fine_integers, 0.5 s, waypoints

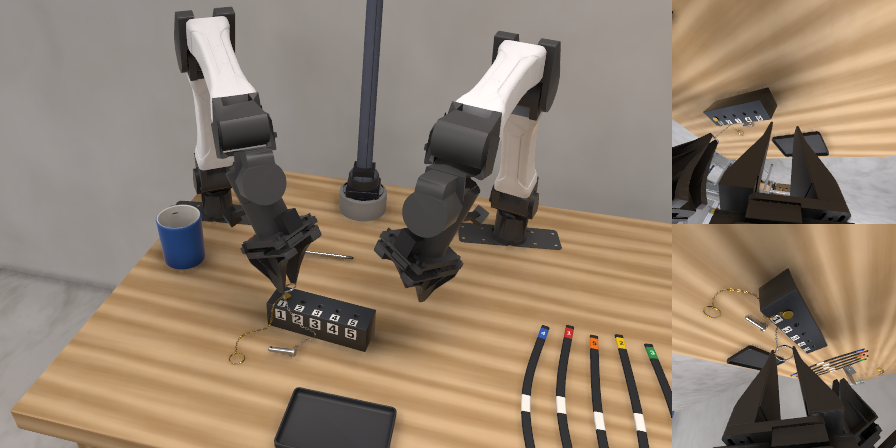R 379 -89 100, 23 45 -86, -84 54 7, 23. L 392 113 120, 9 -34 -93, 71 68 -18, 29. Camera 1084 75 700, -82 -10 -56, -13 99 1
37930,-8942,9970,-12541,23663,4253,2297,39151,11335,11975,11054,26725,-4226,2898

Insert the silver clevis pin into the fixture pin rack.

36602,-15294,7775,-14579,19030,6482,1944,41778,863,9501,16751,21411,-6388,2598
